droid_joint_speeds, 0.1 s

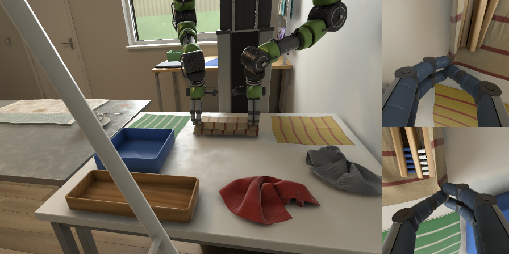R joints -16 -34 106 6 -90 16, 221 -183 64, 36 0 -93, 93 -3 36, 0, tips 0 -6 145, 12 5 146, -12 4 146. L joints -54 -21 98 14 -90 52, 228 39 64, 36 1 -93, -93 3 -36, 0, tips 0 7 144, 12 -3 146, -12 -3 146. Torso joints 810. Base. Camera 1095 -6 451, -88 -21 -42, -19 98 -7

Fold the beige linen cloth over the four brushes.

[-0.30, -0.21, 0.03, 0.01, 0.43, 0.28, 1.00, 0.000, 0.000, 0.000, 0.000, 0.000, 0.000, 0.000, 0.000, 0.000, -0.39, -0.13, 0.05, -0.11, 0.32, 0.37, 1.00, 0.000, 0.000, 0.000, 0.000, 0.000, 0.000, 0.000, 0.000, 0.000, 0.000, 0.000, 0.000, 0.00]
